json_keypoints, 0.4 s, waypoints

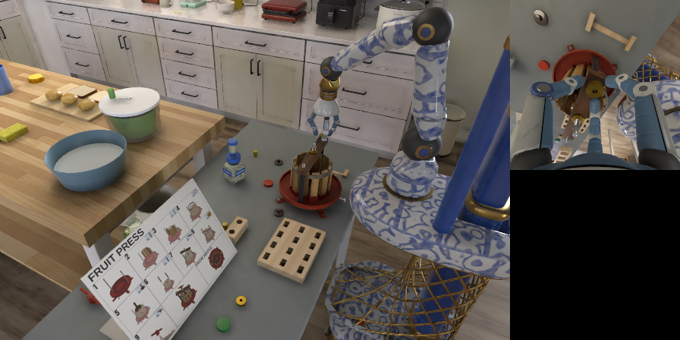R 384 -64 1000, 0 0 -100, -99 12 0, 39, tips 0 -28 147, 23 13 146, -25 14 146. Base. Camera 73 1051 1703, 38 -70 -61, -88 -47 -1
{"arm": {"points": [384.2, -63.9, 1119.5, 413.6, -67.2, 999.6, 355.2, -60.4, 999.5], "thumb": [0.0, -27.8, 146.7], "index": [22.8, 12.8, 146.1], "middle": [-24.5, 14.0, 146.1]}, "base": [0.0, 0.0, 0.000]}

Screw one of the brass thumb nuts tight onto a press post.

{"arm": {"points": [382.4, -63.7, 1121.4, 412.0, -64.6, 1001.4, 353.4, -62.8, 1001.3], "thumb": [0.0, -27.9, 146.0], "index": [22.8, 12.9, 146.1], "middle": [-23.8, 13.9, 145.9]}, "base": [0.0, 0.1, 0.000]}
